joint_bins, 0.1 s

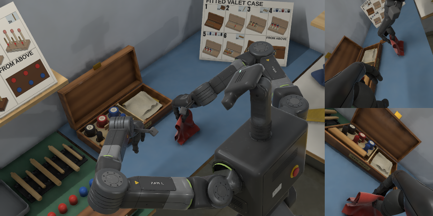R joints 95 40 -92 126 48 -87 89, 456 -102 101, 5 -1 -100, 100 0 5, 0, tips 14 34 125, 24 47 125, 6 48 125, -10 43 56, -22 42 51. L joints 140 54 -130 118 -65 41 173, 431 158 182, 0 0 -100, -53 85 0, 43, tips 15 -18 124, 24 -76 125, 6 -76 125, -10 -40 66, -21 -40 59. Torso joints 230. Base. Camera -484 926 1496, 51 -51 -69, -73 -68 -5

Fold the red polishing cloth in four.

131 128 131 125 129 129 124 0 128 128 128 128 128 128 128 128 128 128 128 128 128 128 128 128 128 128 128 128 128 128 115 128 128 128 128 128 128 128 128 128 128 128 128 128 128 128 128 128 128 128
